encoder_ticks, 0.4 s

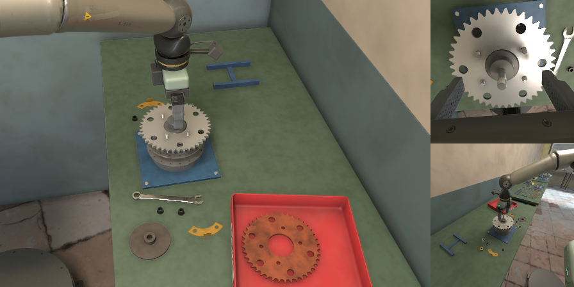R joints 38 44 60 95 -41 66 33, 577 20 161, 0 0 -100, 0 -100 0, 97. Torso joints 536. Camera 487 -669 777, 18 66 -73, 97 -22 4
2481,2547,2729,3133,1581,2794,2422,97,536

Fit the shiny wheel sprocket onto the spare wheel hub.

2474,2563,2714,3145,1565,2769,2432,97,536
